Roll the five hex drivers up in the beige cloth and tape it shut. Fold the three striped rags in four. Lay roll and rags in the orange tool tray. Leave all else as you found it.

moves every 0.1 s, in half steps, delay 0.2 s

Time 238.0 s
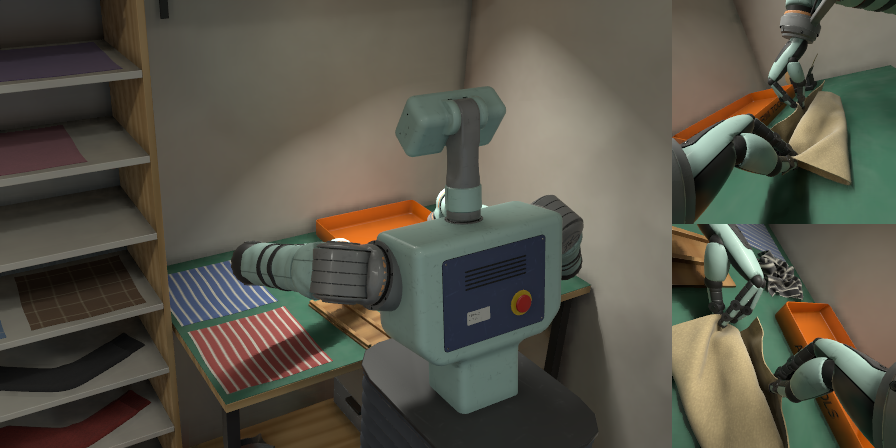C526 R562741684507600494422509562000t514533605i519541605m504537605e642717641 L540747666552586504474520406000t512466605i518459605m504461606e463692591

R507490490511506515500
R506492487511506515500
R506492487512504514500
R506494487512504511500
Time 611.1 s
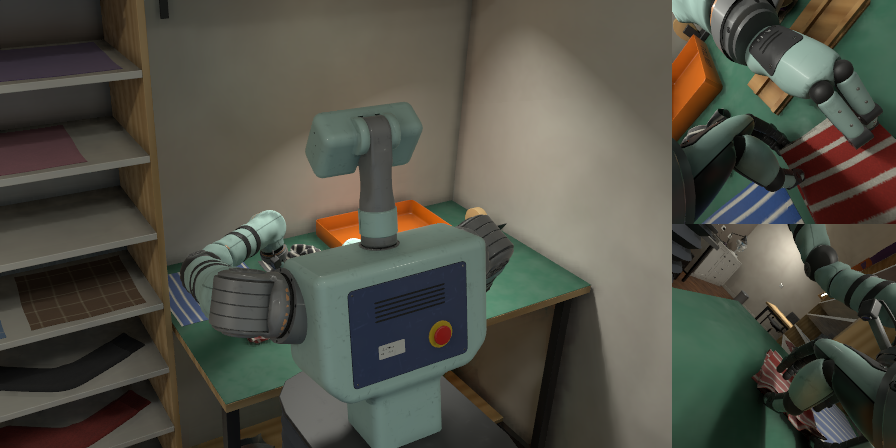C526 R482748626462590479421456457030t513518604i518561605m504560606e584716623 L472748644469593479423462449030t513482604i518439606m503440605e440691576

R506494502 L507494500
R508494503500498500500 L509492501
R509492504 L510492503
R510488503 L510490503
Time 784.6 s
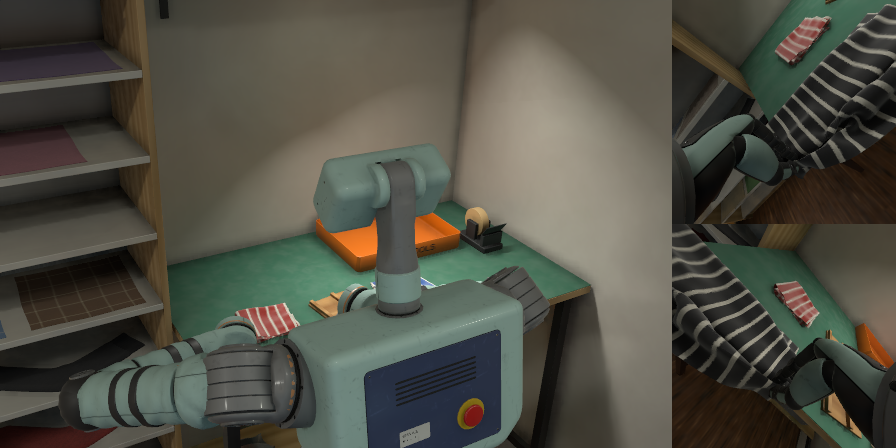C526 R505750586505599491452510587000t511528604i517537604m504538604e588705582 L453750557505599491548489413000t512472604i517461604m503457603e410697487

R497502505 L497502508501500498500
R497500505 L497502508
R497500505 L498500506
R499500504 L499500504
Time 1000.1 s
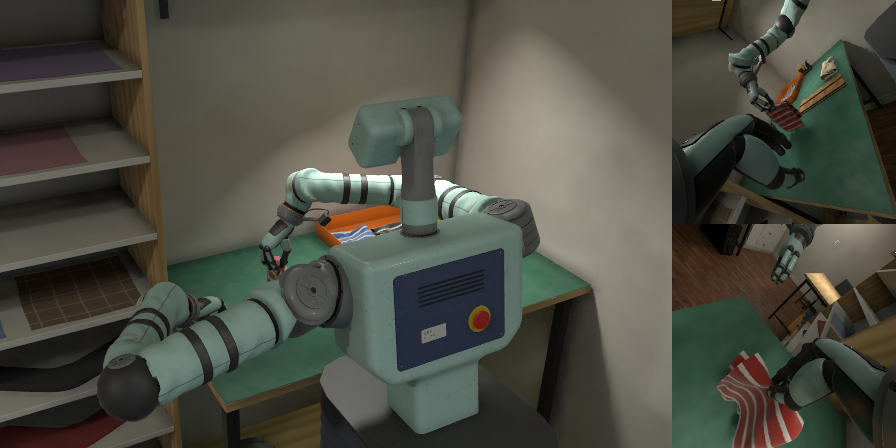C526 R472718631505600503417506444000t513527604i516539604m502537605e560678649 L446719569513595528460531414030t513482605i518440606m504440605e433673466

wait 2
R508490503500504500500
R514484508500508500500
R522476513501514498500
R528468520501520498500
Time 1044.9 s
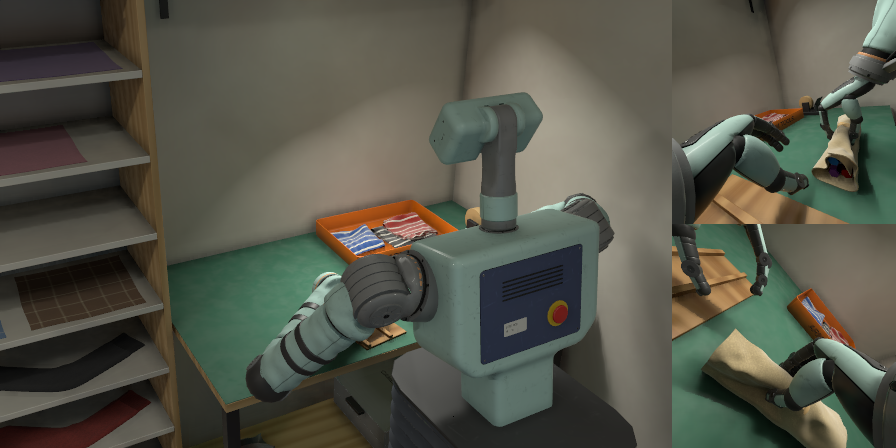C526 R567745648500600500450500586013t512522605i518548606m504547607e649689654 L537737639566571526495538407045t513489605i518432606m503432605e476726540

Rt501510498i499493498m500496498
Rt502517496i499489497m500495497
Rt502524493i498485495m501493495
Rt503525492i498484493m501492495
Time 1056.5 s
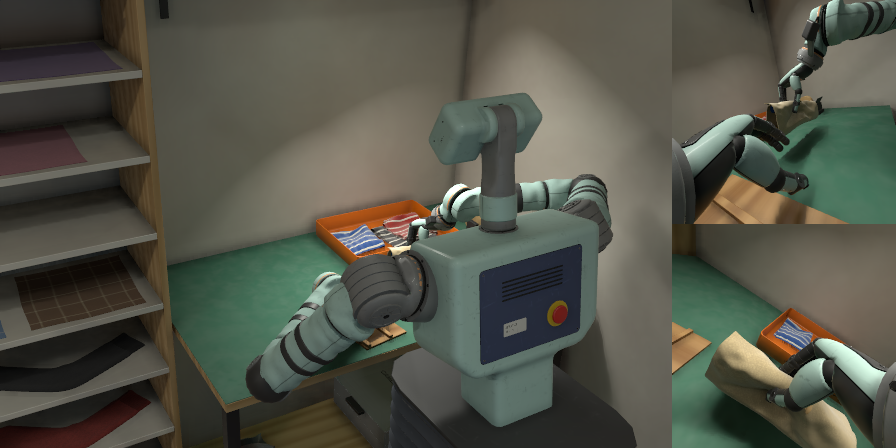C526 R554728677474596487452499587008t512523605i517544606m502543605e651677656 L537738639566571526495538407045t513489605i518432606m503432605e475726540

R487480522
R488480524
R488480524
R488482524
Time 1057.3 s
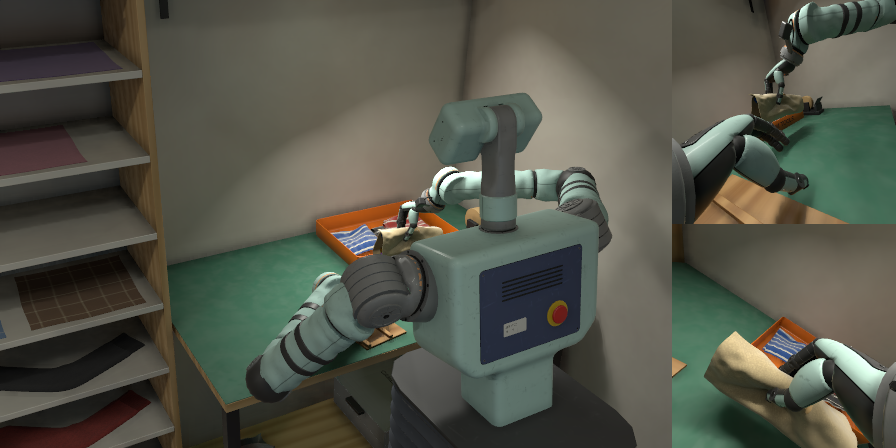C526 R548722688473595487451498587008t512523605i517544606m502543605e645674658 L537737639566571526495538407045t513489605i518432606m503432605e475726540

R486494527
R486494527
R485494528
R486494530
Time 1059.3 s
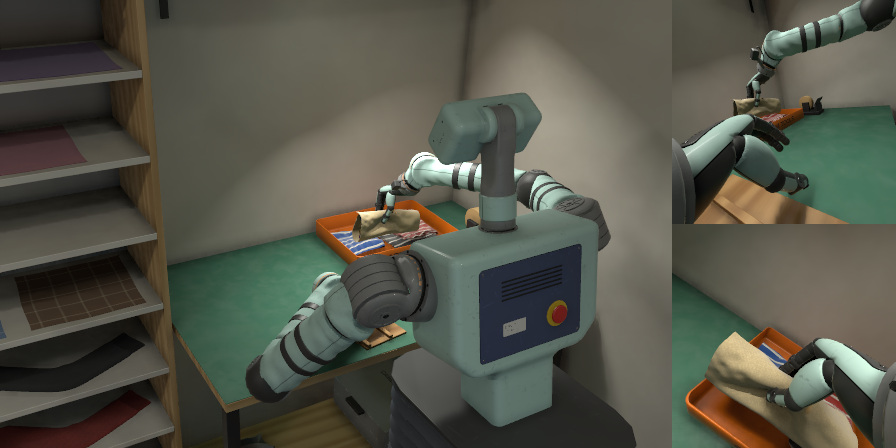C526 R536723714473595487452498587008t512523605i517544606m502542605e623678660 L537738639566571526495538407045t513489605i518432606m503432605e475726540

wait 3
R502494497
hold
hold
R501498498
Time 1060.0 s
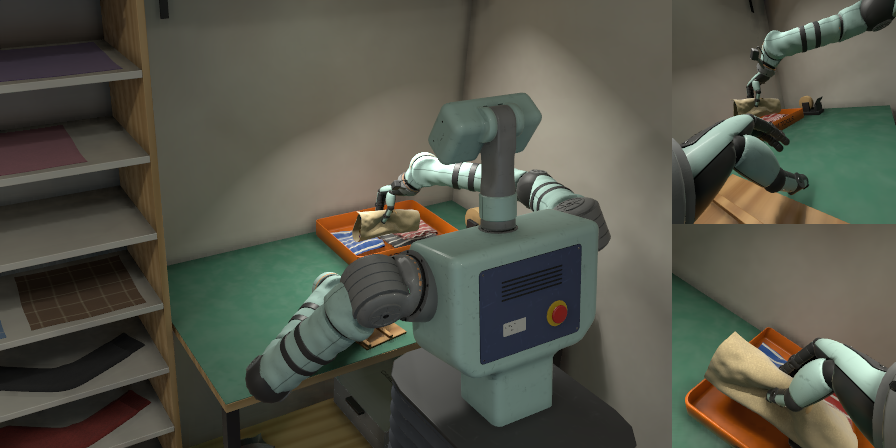C526 R536723714473595487452498587008t512523605i517544606m502542605e623677660 L536738639566571526495538407045t513489605i518432606m503432605e475726540

R501502498
R504508498
R504512498
R504514498
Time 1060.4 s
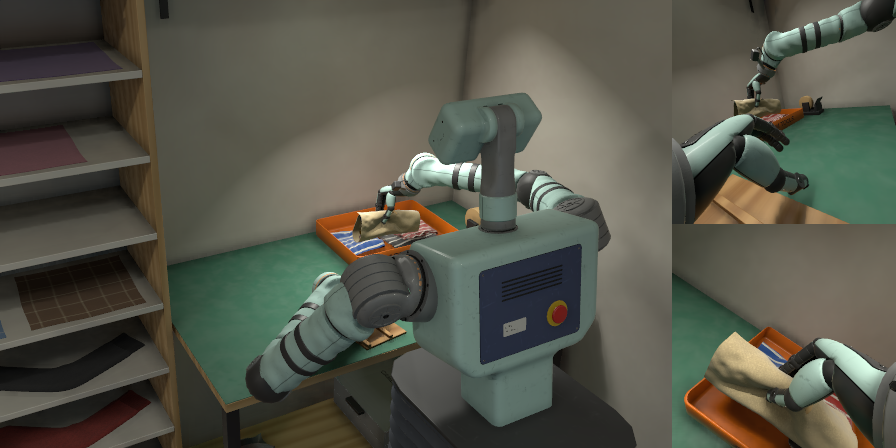C526 R536724714473595487452498587008t512523605i517544606m502542605e623678660 L536738639566571526495538407045t513489605i518432606m503432605e475726540

R504514498501500498500
R504514498
R504514498
R502514497501500498500
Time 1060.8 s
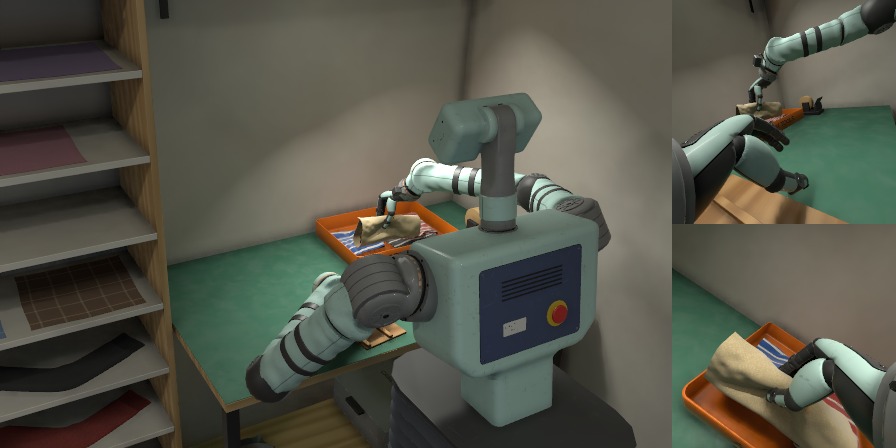C526 R537728714474596487451498587008t512523605i517544606m502542605e623680660 L537738639566571526495538407045t513489605i518432606m503432605e475726540

R501514498
R500516497501500498500
R501516496
R502514497502502497500
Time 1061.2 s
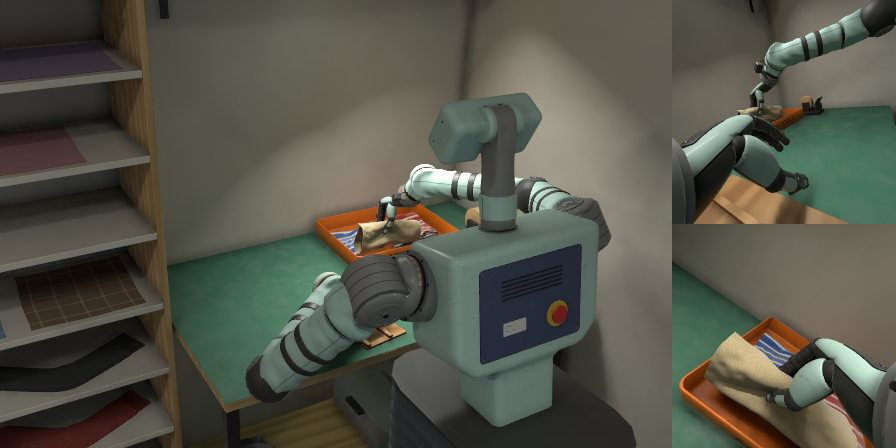C526 R537733714475596488451498587008t512523605i517544606m502542605e622682659 L537737639566571526495538407045t513489605i518432606m503432605e475726540

R502512497
R500508497502500494500
R500506497503500492500
R498504496505500493500
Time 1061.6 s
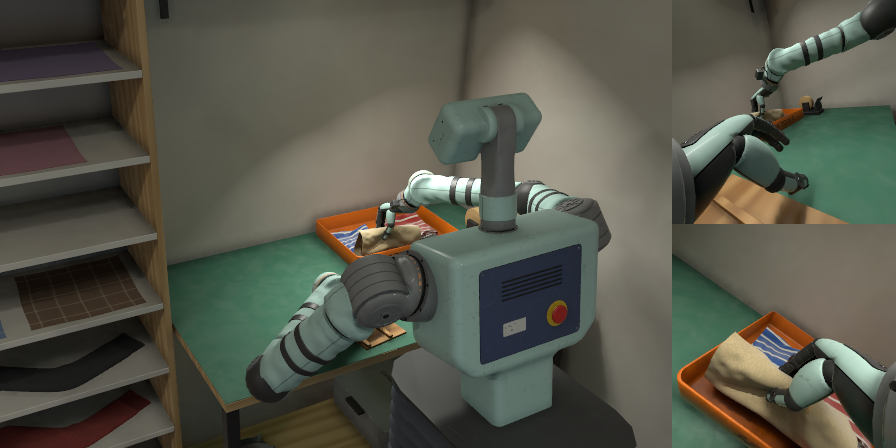C526 R537737714477597489452498588008t512523605i517544606m502542605e621684659 L537738639566571526495538407045t513489605i518432606m503432605e475726540

R498504496505500493500
R501502496504500491500
R501502496504502491500e481492499
R500502497504502491500
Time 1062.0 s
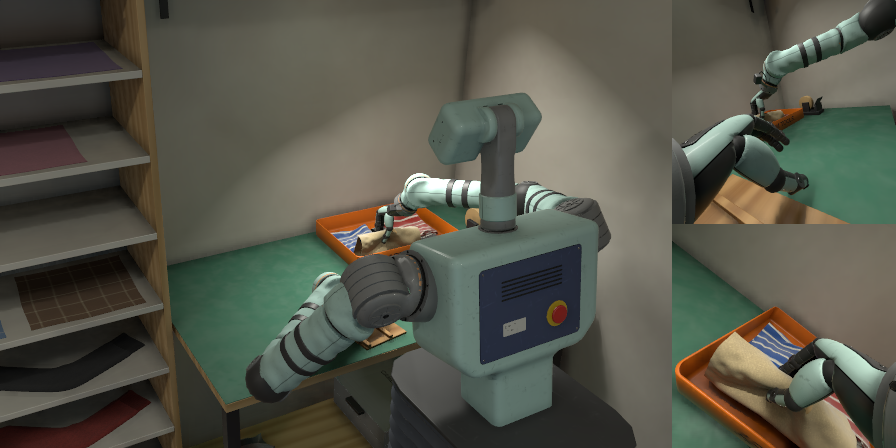C526 R537739714483598492452499588008t512523605i517544606m502542605e619684659 L536738639566571526495538407045t513489605i518432606m503432605e475726540

R500502497504500491500
R501502496503500492500
R501502496503500492500
R500502497505500493500
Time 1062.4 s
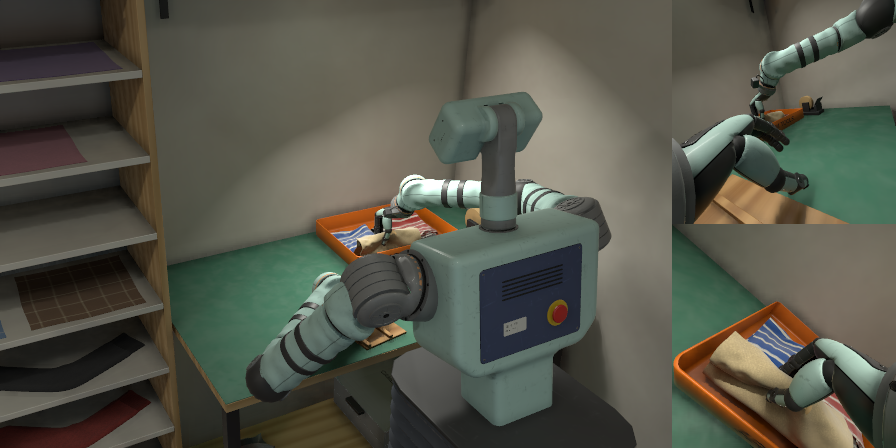C526 R537741714489599495452500588008t512523605i517544606m502542605e616683659 L537738639566571526495538407045t513489605i518432606m503432605e476725540

R498502496505500493500
R501502496503500492500
R502500497503500492500
R500500497503500495500
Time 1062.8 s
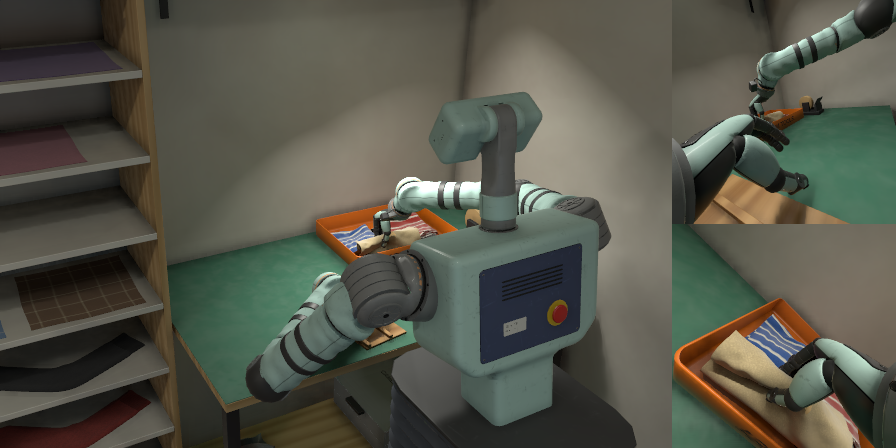C526 R537742714495600497452500588007t512523605i517544606m502542605e614683658 L537737639566571526495538407045t513489605i518432606m503432605e476725540

R500498497502500497500
hold
hold
hold
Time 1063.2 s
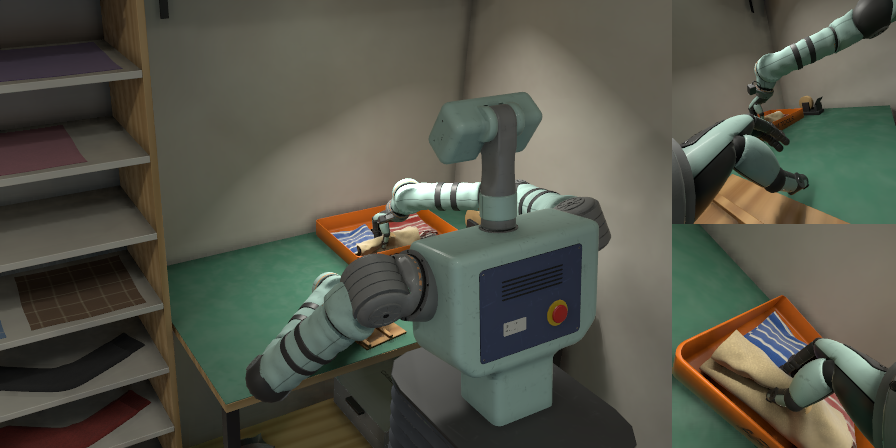C526 R537743714499600499452500588007t512523605i517544606m502542605e613683658 L536738639566571526495538407045t513489605i518432606m503432605e476725540

hold
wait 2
R501498498
R501500498501500498500
R502500497
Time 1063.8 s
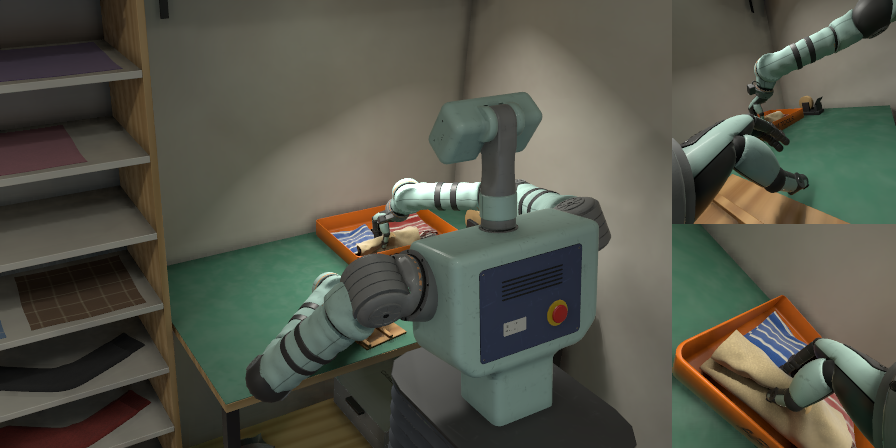C526 R537743714499600499452500588007t512523605i517544606m502542605e612683658 L536737639566571526495538407045t513489605i518432606m503432605e476725540

R502500497501500498500
hold
hold
R501496498
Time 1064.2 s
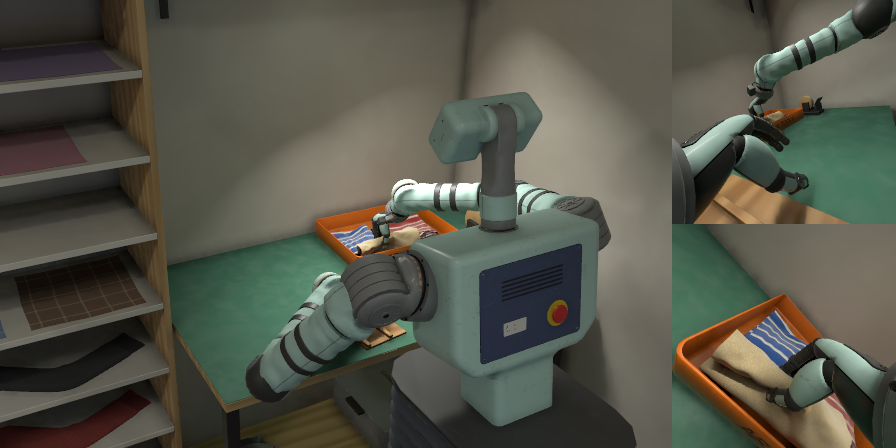C526 R537744714500600500452500588007t512523605i517544606m502542605e612683658 L536737639566571526495538407045t513489605i518432606m503432605e476725540

hold
hold
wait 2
R502498497t503522493i500488495m501496498
R501500498t502507498i501503500m501509501
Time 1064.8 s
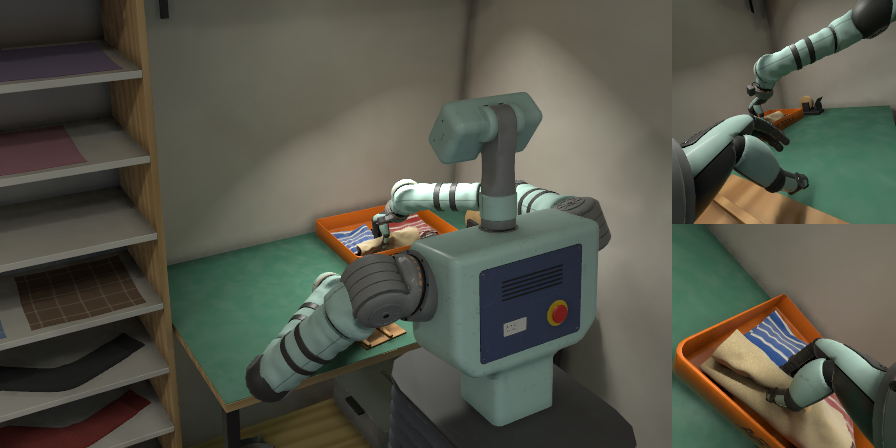C526 R537743714500600500452500588007t512523605i517544606m502542605e612683658 L536737639566571526495538407045t513489605i518432606m503432605e476725540

R501500498t501492500i500519501m501517501
Rt501488500i499519500m501520500
Rt500485500i499518498m501514499
Rt500492500i500510499m500510499
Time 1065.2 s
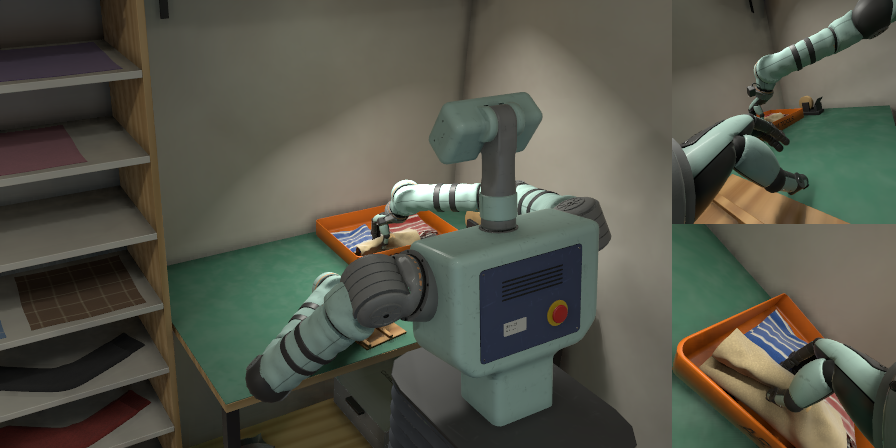C526 R537744714500600500452500588021t513521604i518555607m503554606e612683658 L536738639566571526495538407045t513489605i518432606m503432605e476725540

Rt500497500i500504500
Ri500501500
hold
hold
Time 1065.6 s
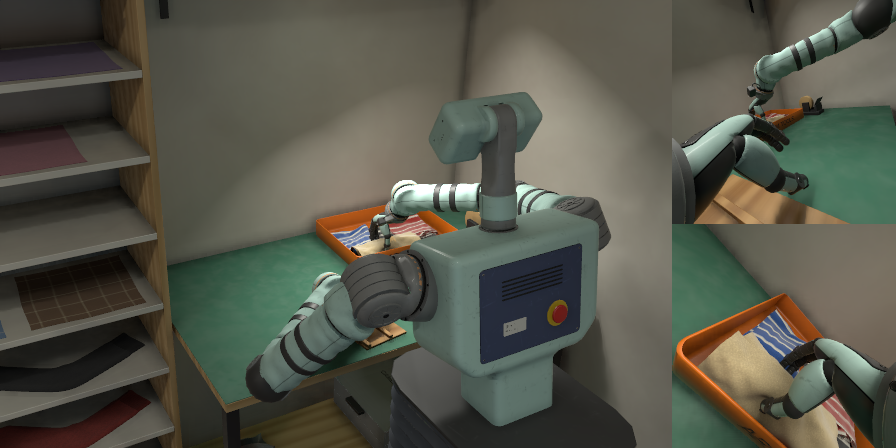C526 R537744714500600500452500588045t512510605i518568606m503567605e612683658 L536737639566571526495538407045t513489605i518432606m503432605e476725540

hold
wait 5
R501498498
hold
hold
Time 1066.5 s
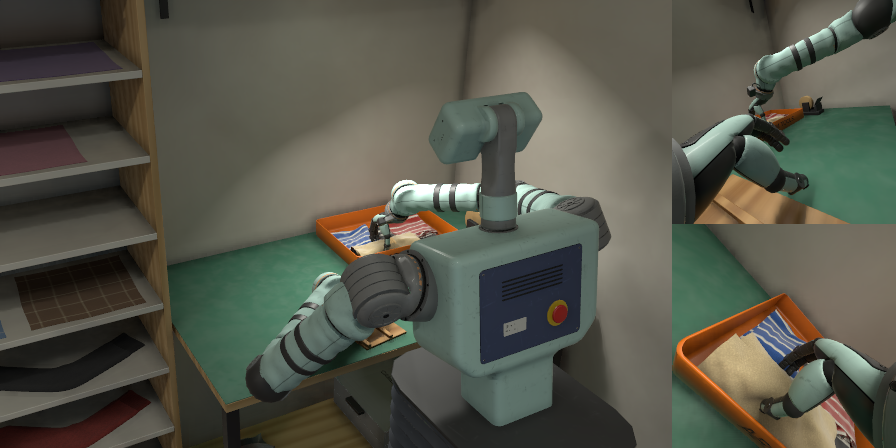C526 R537744714500600500452500588045t513510605i518568605m503567605e612684658 L536737639566571526495538407045t513489605i518432606m503432605e476725540

hold
hold
hold
hold
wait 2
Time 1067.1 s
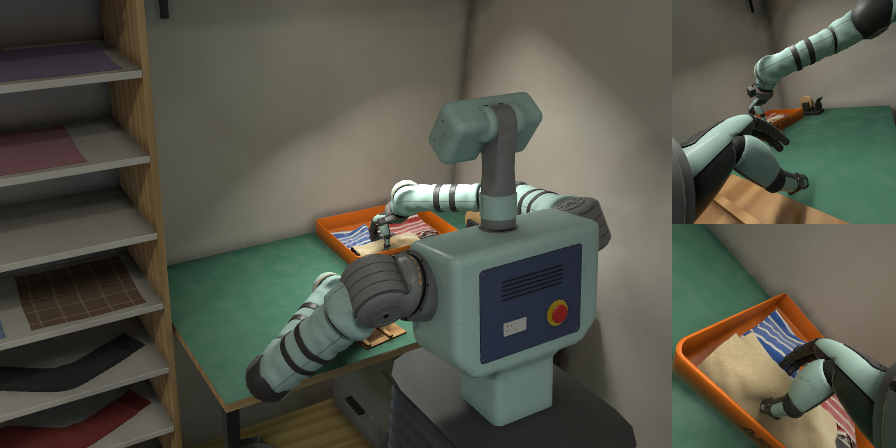C526 R537744714500600500452500588045t513510605i518568605m503567605e612684658 L536737639566571526495538407045t513489605i518432606m503432605e476725540

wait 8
R501494498
R501490498
R501484498
R500480497
R501480496
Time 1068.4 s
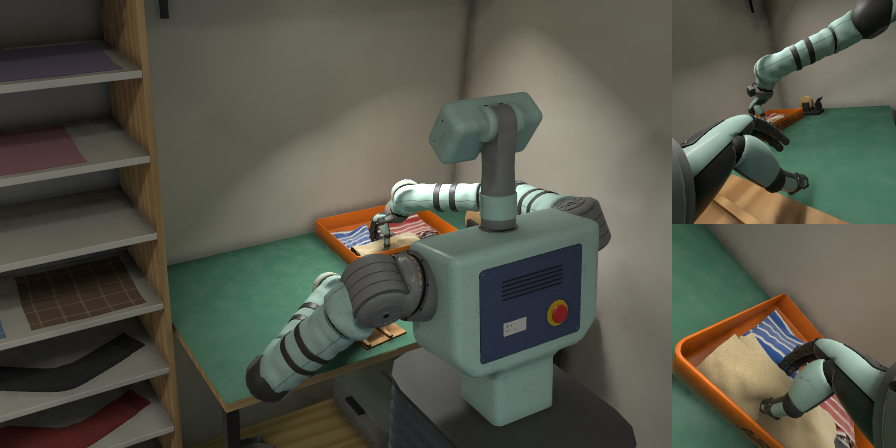C526 R537743714500600500452500588045t513510605i518568605m503567605e612683658 L536737639566571526495538407045t513489605i518432606m503432605e476725540

R502480497
R501478498
R501476498501500498500
R503472495
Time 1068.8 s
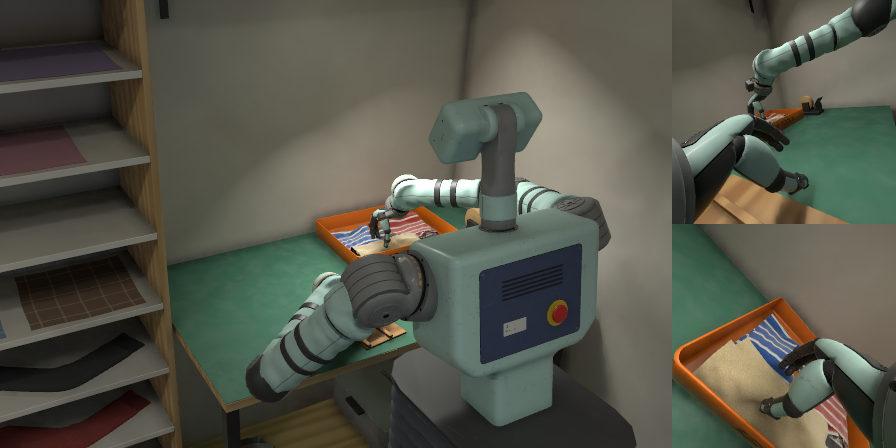C526 R537739714500600500452500588045t513510605i518568605m503567605e613681658 L536737639566571526495538407045t513489605i518432606m503432605e476725540

R505466493
R505460493
R505458493
R506458495
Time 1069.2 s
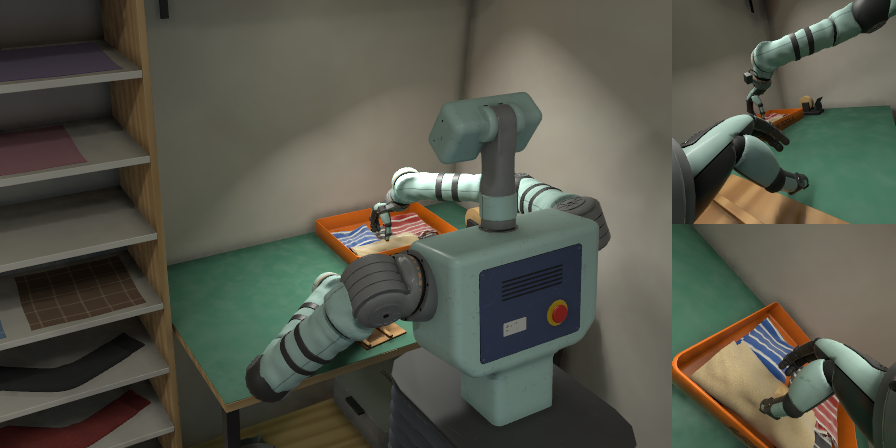C526 R537734714501600501452500588045t513510605i518568605m503567605e614679659 L536737639566571526495538407045t513489605i518432606m503432605e476725540

R506460492
R505468493
R503478495
R502486497
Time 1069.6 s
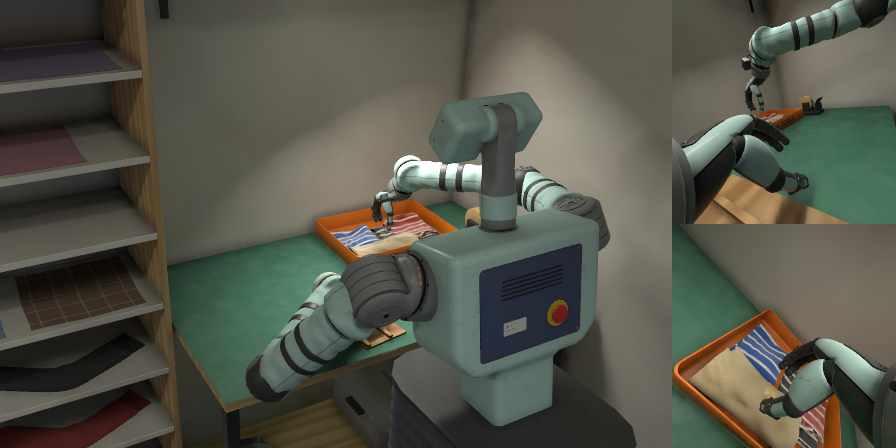C526 R538725713500600501452500588044t513510605i518568605m503567605e617674660 L536737639566571526495538407045t513489605i518432606m503432605e476725540

hold
R501496498
hold
hold
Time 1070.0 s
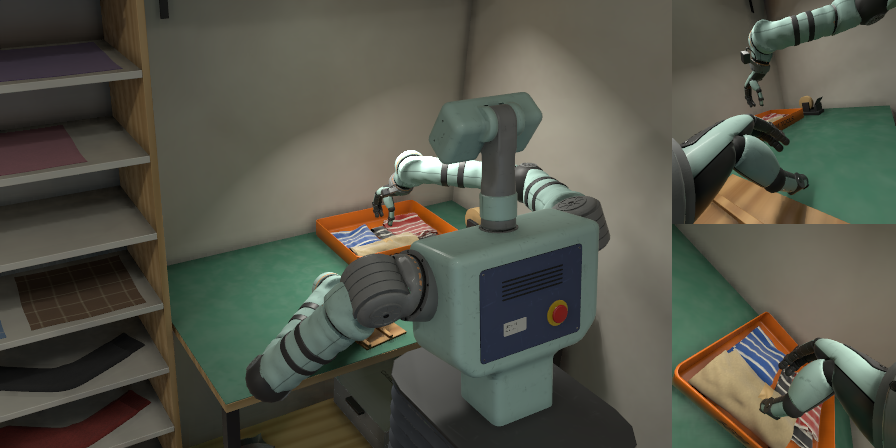C526 R538723713501600500452500588044t513510605i518568605m503567605e617673660 L536737639566571526495538407045t513489605i518432606m503432605e476725540

R505492489502500501500t500495500i500505500m500506500 L495492494499498502500t500506500i500494500m500494500
R512488479t500489500i500511500m500511500 L486484488499498504500t500512500i500489500m500489500
R520482468503500502500t500485500i500516500m500516500 L479472481499496509500t500516500i500484500m500484500
R524476459503500502500t500487500m500513500e543484501 L471466475497492510500t500512499i500490500
R528474454502498504500e543480501 L466462471496492512500i500494499
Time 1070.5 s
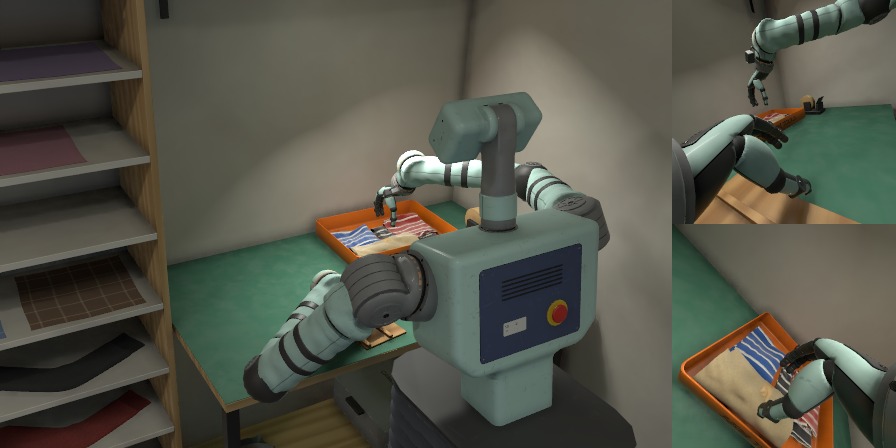C526 R540722710500600502452499588059t512503605i518576605m503575605e620673661 L534736637564573526496537407061t513497605i518424606m503424606e475725539

R530474450503498502500i500502500 L462462471496492512500
R531476446503500502500 L459464471497492515500t500501500
R532480442503500502500 L455466470496490517500
R534482438503500502500 L450468470496488517500
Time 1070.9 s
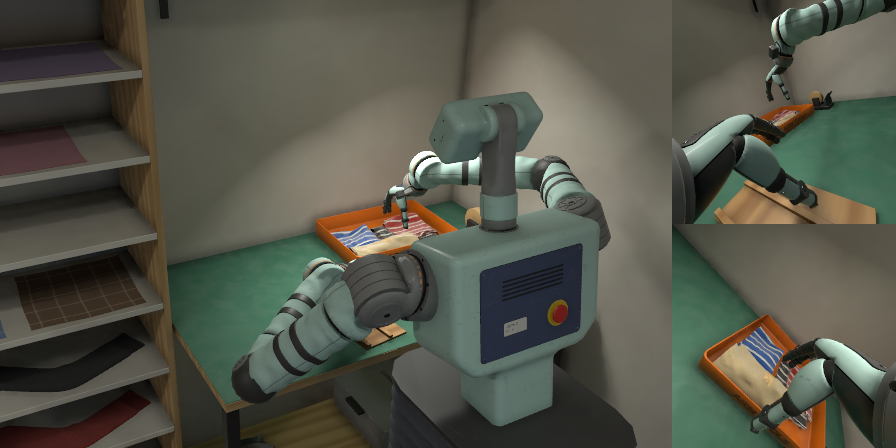C526 R546717700497600505452494587080t512493604i518586605m503586605e631669661 L526728631555579528499534406079t513506604i518415605m503415605e470721534

R536484435503500502500 L448470470496488517500
R535486434503500502500 L448470470494488518500
R535488434503500502500 L449472471493488520500
R535488437503500502500 L451474473494488518500
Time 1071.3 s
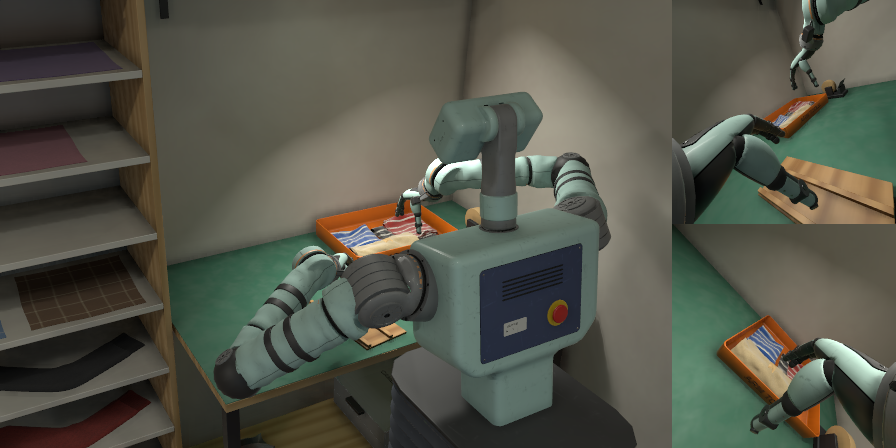C526 R554713685494599510452489587080t512493604i518586605m503586605e643666659 L512721624539587530504531405080t513507604i518414605m503415605e461712527

R532488442 L454474475496488517500
R524490456502500501500 L465480480495492514500
R516492470 L478486487496494509500
R509494484 L489492492
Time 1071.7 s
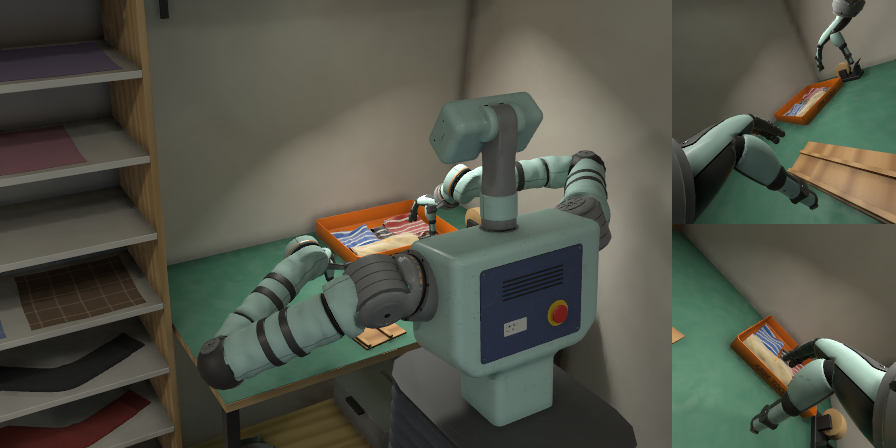C526 R561711673492599512452486587080t512493604i518586605m503586605e650664657 L502716619526592529508528404080t513507604i518414605m503415605e456703523

hold
hold
hold
hold
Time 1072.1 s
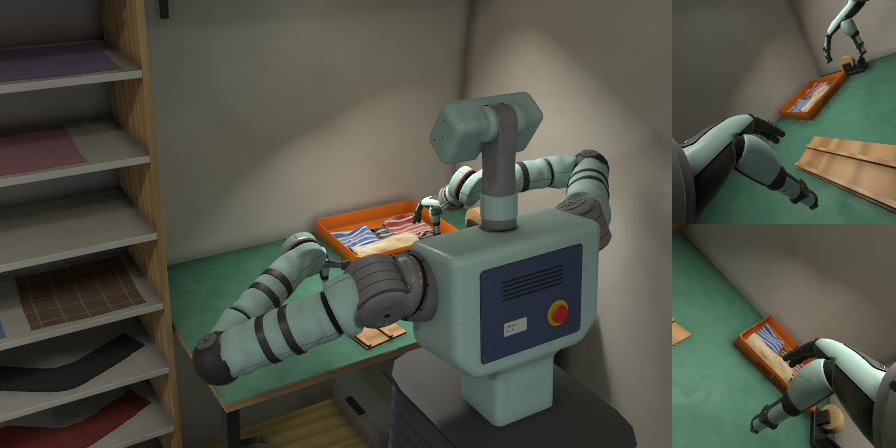C526 R562711671493599512452486587080t512493604i518586605m503586605e650663657 L500716618524593528509527404080t513507604i518414605m503415605e455702522

hold
R501498498
hold
hold
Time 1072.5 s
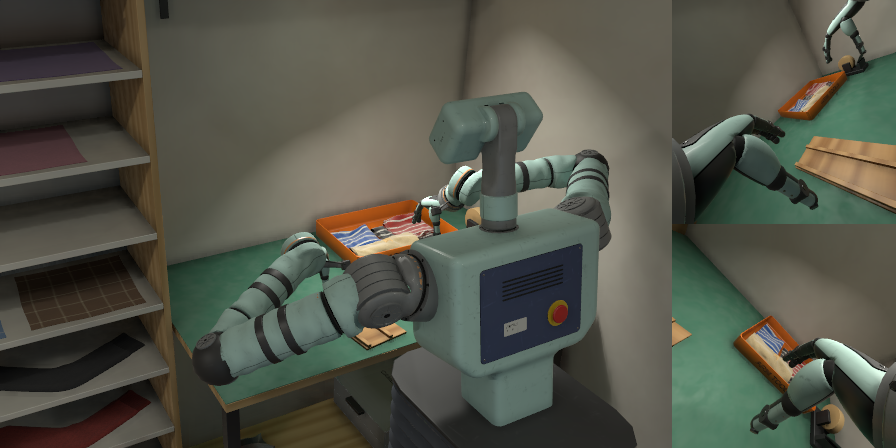C526 R562711671493599512452486587080t512493604i518586605m503586605e650663657 L500716618524593528509527404080t513507604i518414605m503415605e455702522

hold
hold
hold
hold
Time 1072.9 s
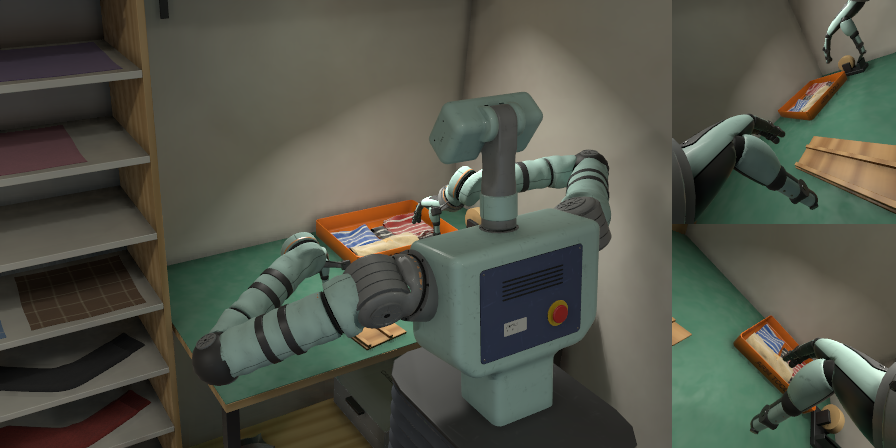C526 R562711671493599512452486587080t512493604i518586605m503586605e650663657 L500716618524593528509527404080t513507604i518414605m503415605e455702522

done
